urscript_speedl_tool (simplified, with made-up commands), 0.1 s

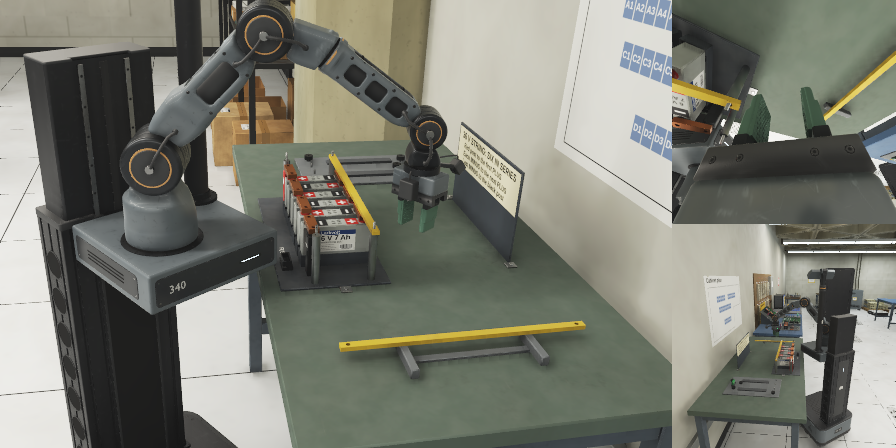R 179 571 1250, -1 100 -1, 75 0 -66, 40. Base. Camera 739, 2 42 91, 100 -4 0

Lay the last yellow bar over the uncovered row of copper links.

speedl(in_tool([-0.066, 0.204, 0.098, 0.01, 0.04, 0.66]), a=5)
rq_move(146)
set_base([0.000, 0.000, 0.00])
